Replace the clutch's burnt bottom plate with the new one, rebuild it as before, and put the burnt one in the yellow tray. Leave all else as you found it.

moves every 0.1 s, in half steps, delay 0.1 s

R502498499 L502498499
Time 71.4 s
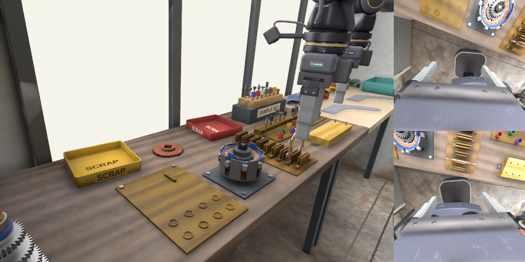C522 R599538411500600500552500586110e676469421 L556539355500600500552500586110e604469294

B501504498
B502513492
B504526484
B506539476
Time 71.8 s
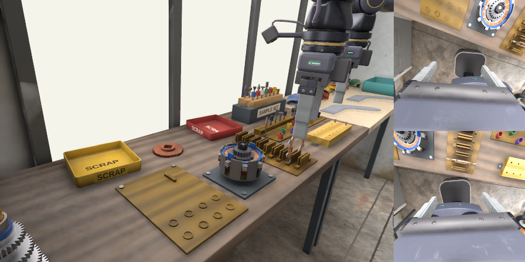C522 R599538410500600500553500585110e676469419 L554539355500600500553500585110e602469293

B508551470
B510560465
B511564462
B511566460
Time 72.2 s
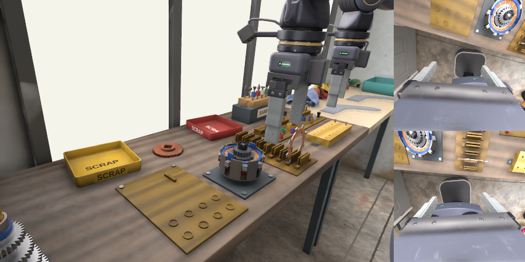C522 R590538399500600500560500580110e669469404 L541539347500600500560500580110e585469284

B511566460
B511562463
B509554468
B508545472
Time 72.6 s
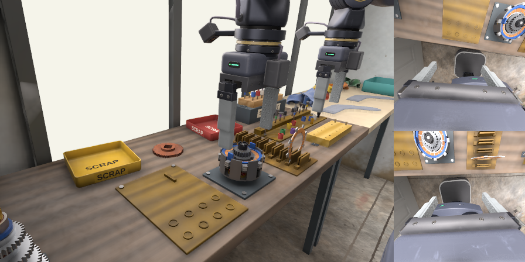C522 R578538387500600500568500573110e657469383 L524539341500600500568500573110e561469273

B505533480
B503520488
hold
hold
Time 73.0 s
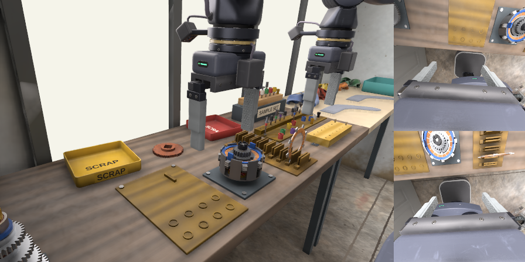C522 R573538382500600500572500569110e650469372 L516539339500600500572500569110e547469269

hold
R502500499
hold
hold
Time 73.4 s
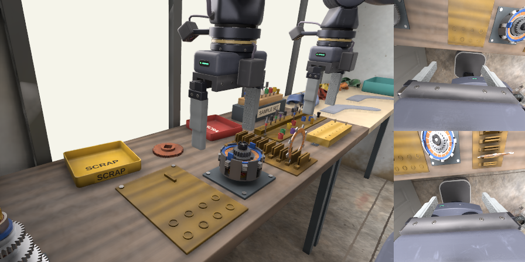C522 R573538383500600500572500569110e650469372 L516539340500600500572500569110e547469269

hold
R501498506500492500500 L507502510
R499498516500482500500 L512508525
R497498535500464500500 L520516550
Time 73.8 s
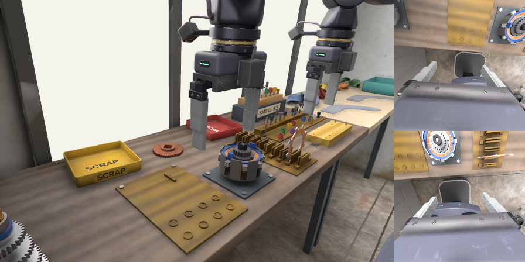C522 R573538383500600500570500572110e650469372 L517540341500600500572500569110e547469269

R494496552500446500500 L529524575
R491494571500428500500 L537530596
R489494583501414502500 L543534608
R489494589501408502500 L544534612
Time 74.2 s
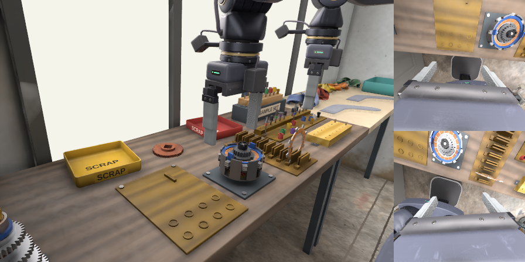C522 R571537395500600500535500594110e647469375 L522545357500600500572500569110e543471281

R489494589500406500500 L544534612
R488492590502404499500 L543536614
R488494586503408501500 L541536609
R490494576501418502500 L539534601
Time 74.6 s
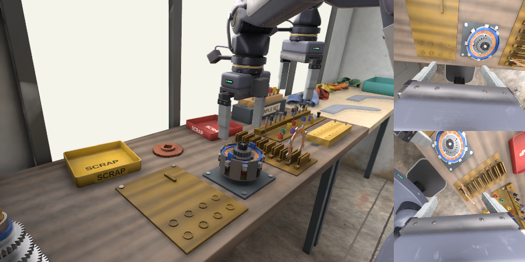C522 R568536414500600500470500595110e641472382 L531552381500600499572500569110e541476302

R493494563500432500500 L535528587
R495496540500454500500 L524518559
R498496523503470501500 L515510537
R500498509503486501500 L505504515
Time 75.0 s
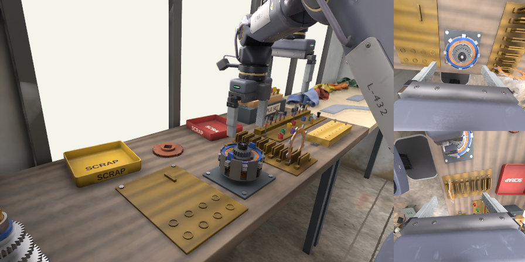C522 R567535426500600499433501574110e636476389 L537558397500600499572500569110e543483320

hold
hold
R499498498500500500500
L501498497
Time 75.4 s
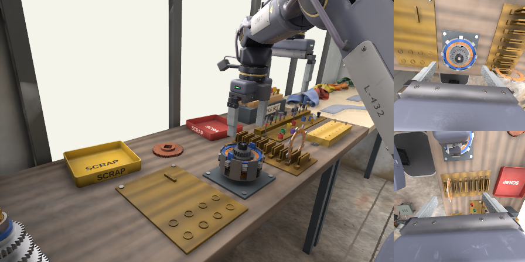C522 R567535427500600500430500572110e636477389 L538558398500600500572500569110e543484322

hold
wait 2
R502498495
L500498496
hold
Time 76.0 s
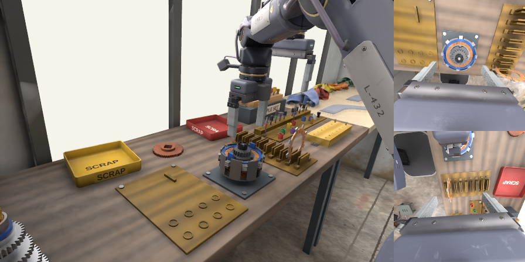C522 R567535426500600500430500572110e636477390 L538558398500600500572500569110e543484322

hold
L501498497
R501498497
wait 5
L498510501
L497522504
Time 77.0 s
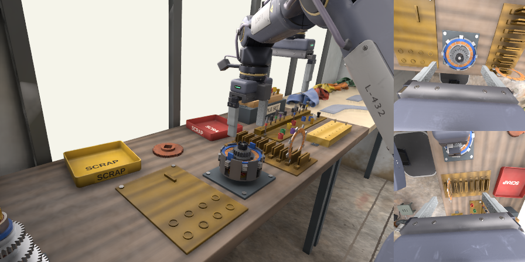C522 R567535426500600500430500572110e636477389 L538558398500600500572500569110e543484321

L495542503
L496554502
L498554501
L502542499
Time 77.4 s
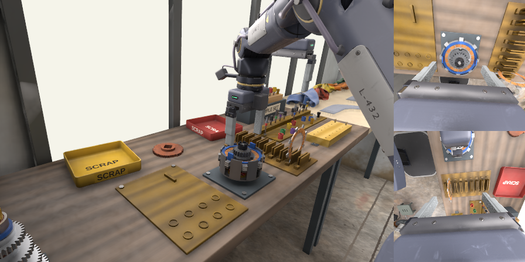C522 R567535426500600500430500572110e636477389 L537566399500600500572500569110e542486324

L501528497
L501518497
L499508498
hold
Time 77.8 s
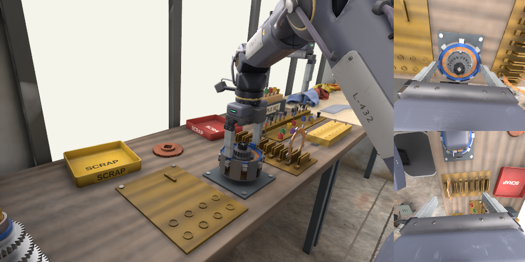C522 R567535426500600500430500572110e636477389 L537573399500600500572500569110e542488325

hold
L501498497500500500478
hold
L502498499
hold
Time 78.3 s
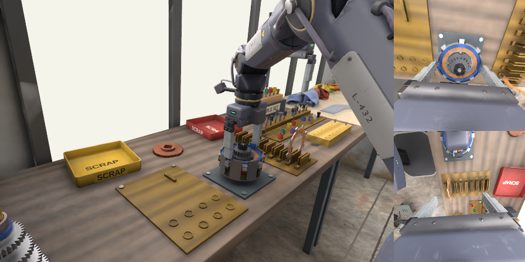C522 R567535426500600500430500572110e636477389 L537573399500600500572500569106e542488325

hold
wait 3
L501490497
L501480497
L501470497
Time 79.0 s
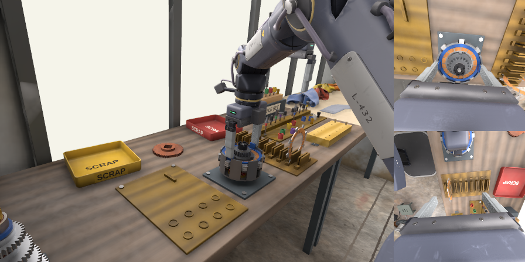C522 R567535426500600500430500572110e636477389 L537573399500600500572500569100e542488325

L501456497
L500452496
L496452491
L488460475
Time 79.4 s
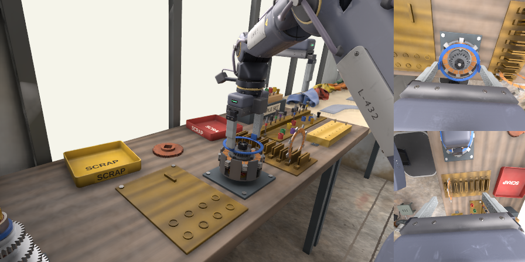C522 R567535426500600500430500572110e636477389 L537565399500600500572500569100e542486324

L478478455
L462490429
L453498410
L448512401
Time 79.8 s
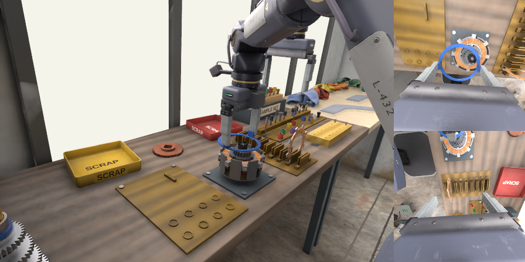C522 R567535426500600500430500572110e636477389 L531561388500600500572500569100e541481315

L448530401
L453554410
L459570424
L467576436
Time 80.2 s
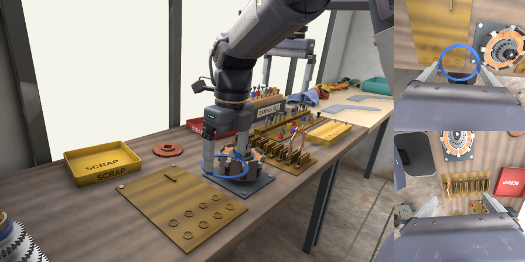C522 R567535426500600500430500572110e636477389 L521569369500600500572500569100e537477301

L472574445
R501498497 L481570460
L493558481
L498542492
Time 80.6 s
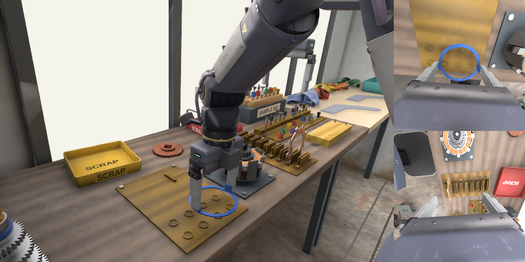C522 R567535426500600500430500572110e636477389 L516584360500600500572500569100e533478299

L501524497
L502510499
hold
hold
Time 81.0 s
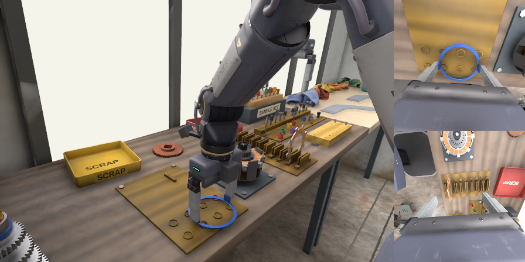C522 R567535426500600500430500572110e636477389 L516589359500600500572500569100e532480301

L500498500500500500510
hold
hold
hold
hold
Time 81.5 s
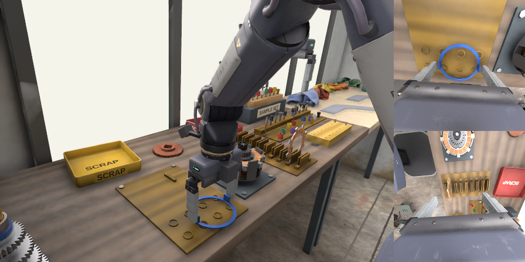C522 R567535426500600500430500572110e636477389 L516589360500600500572500569110e531480302

hold
R495508494500500500478 L501486497
R487522486 L502470499
R475546474 L504450503501506502500
R463566464 L504440509501516502478
R453582458 L506446517500532500500
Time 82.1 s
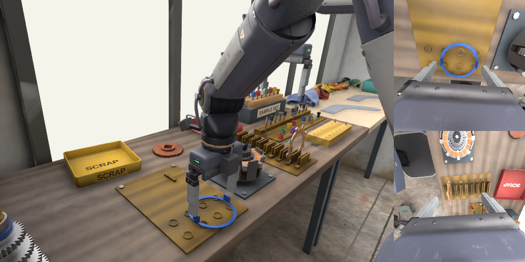C522 R564540424500600500430500572099e635477390 L516584360500600500573500568110e533479299

R450588455 L509456529500548500500
R453584456 L514458540500568500500
R456578459 L519454549500584500500
R467556469 L520454555500592500500
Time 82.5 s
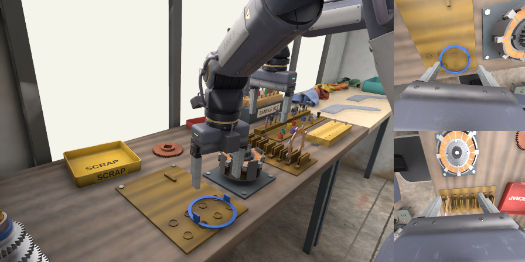C522 R554557415500600500430500572088e626480392 L517574365500600500591500542088e533478298

R480536481 L519462558500596500500e479522530
R491514491 L519474558500598500500
R498504496 L519488553500592500500
L519494549500584500500
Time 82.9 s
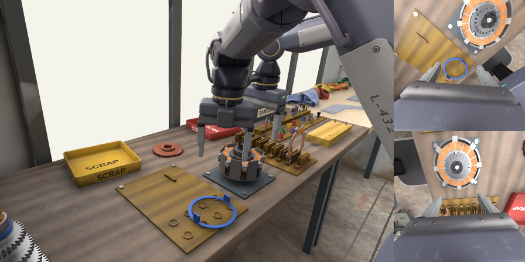C522 R549566411500600500430500572088e621482392 L521566377500600500597500477088e530482303

L514498540500568500500
L511498528500550500500
L508500516500530500500
L505498506503514501500
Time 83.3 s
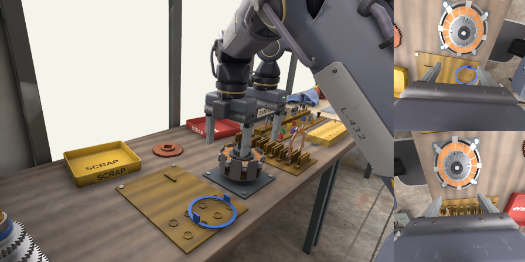C522 R549566411500600500430500572088e621482392 L524566386500600499574499433088e528486310

hold
L499498498500500500500
hold
L502500499500500500500
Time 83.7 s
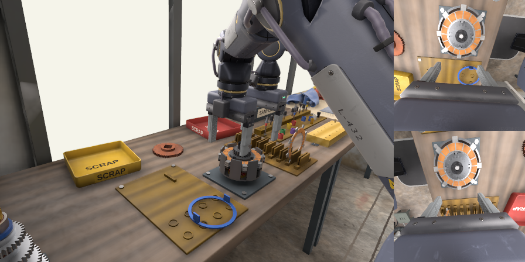C522 R549566411500600500430500572088e621482392 L524566387500600500570500428088e528487311

hold
hold
hold
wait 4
R502510499500500500460 L499510498500500500460
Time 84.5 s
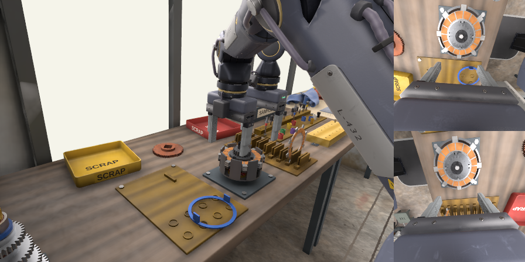C522 R549566411500600500430500572088e621482392 L524566387500600500570500428088e528487311

R502524499500500500460 L499524498500500500460
R502542499500500500460 L500542500500500500460
R502552499 L502552499
R502550499500500500460 L502550499500500500460
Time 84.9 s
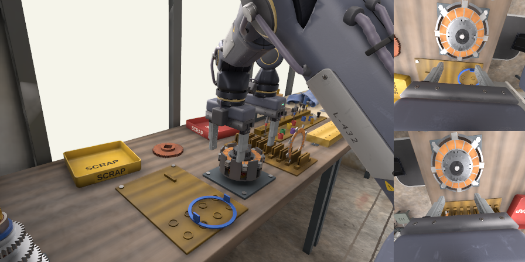C522 R549572411500600500430500572065e620483393 L524572387500600500570500428070e527488312

R502538499500500500468 L500538500500500500464
R502528499 L502526499
R502522499 L501520497
R501512497 L501512497
